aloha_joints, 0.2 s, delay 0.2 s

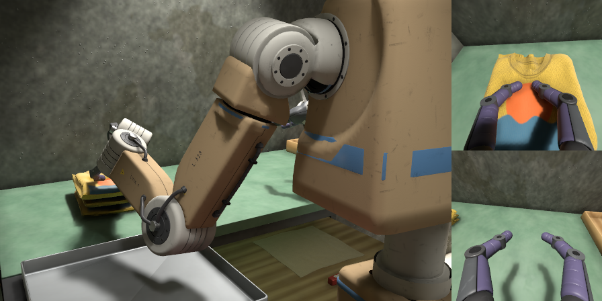R joints 59 14 -79 111 15 -84 148, 513 -15 969, 87 21 -44, 23 -97 0, 50, tips 0 -33 146, 0 33 146. L joints 14 20 19 103 -41 -55 129, 545 443 866, 82 10 -56, 13 -99 0, 16, tips 0 17 146, 0 -15 147. Torso joints 455. Base. Camera -462 561 1175, 89 -39 -24, -39 -92 1
[0.244, 0.356, 0.332, 1.790, -0.707, -0.969, 2.246, 0.12, 0.000, 0.017, 0.146, 0.000, -0.015, 0.147, 1.029, 0.252, -1.387, 1.940, 0.268, -1.462, 2.584, 0.40, 0.000, -0.033, 0.146, 0.000, 0.033, 0.146, 0.455, 0.000, 0.000, 0.000]

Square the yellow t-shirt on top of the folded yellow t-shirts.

[0.237, 0.356, 0.330, 1.790, -0.696, -0.963, 2.239, 0.13, 0.000, 0.017, 0.146, 0.000, -0.016, 0.147, 1.029, 0.251, -1.387, 1.940, 0.268, -1.462, 2.584, 0.40, 0.000, -0.033, 0.146, 0.000, 0.033, 0.146, 0.455, 0.000, 0.000, 0.000]
